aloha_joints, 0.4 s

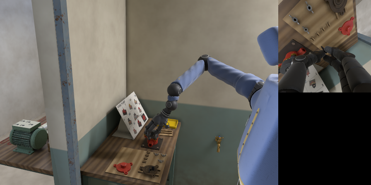R joints 107 53 -118 130 -55 -27 107, 709 -220 160, 49 14 -86, 50 76 41, 0, tips 0 -9 176, 15 8 178, -15 6 177. Torso joints 735. Base. Camera 296 1044 882, 35 -89 -30, -93 -37 1
[1.867, 0.919, -2.066, 2.263, -0.953, -0.476, 1.868, 0.00, 0.000, -0.009, 0.176, 0.015, 0.008, 0.178, -0.015, 0.006, 0.177, 0.735, 0.000, 0.000, 0.000]

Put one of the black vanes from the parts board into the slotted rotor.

[1.906, 1.120, -2.071, 2.164, -0.913, -0.342, 1.589, 0.00, 0.000, -0.006, 0.176, 0.015, 0.004, 0.177, -0.015, 0.005, 0.177, 0.736, 0.000, 0.000, 0.000]
